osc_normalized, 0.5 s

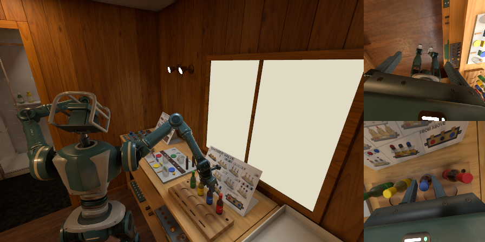R -23 -673 156, 15 -31 -94, -91 -42 -1, 37. L 400 116 435, 0 0 -100, 0 -100 0, 110. Base. Camera -795 -366 893, 93 -15 -34, -16 -99 0

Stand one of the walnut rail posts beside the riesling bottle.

[0.026, 0.002, 0.175, 0.000, 0.000, 0.000, 0.31, 0.000, 0.000, 0.000, 0.000, 0.000, 0.000, -1.00, 0.000, 0.000, 0.000]
